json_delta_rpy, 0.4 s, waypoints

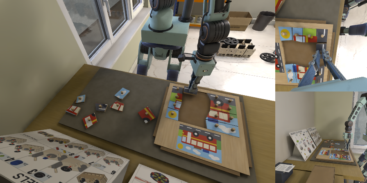R 360 241 69, 1 1 -100, -95 -30 -1, 11. Base. Camera 825 151 576, -57 -25 -78, -32 94 -7

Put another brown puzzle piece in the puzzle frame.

{"arm": {"position": {"x": -0.3, "y": 1.3, "z": -6.8}, "rotation": {"roll": 0.0, "pitch": 0.0, "yaw": -0.2}, "grip": 0.00}, "base": {"forward": 0.5, "left": -0.3, "turn_left": 0.0}}
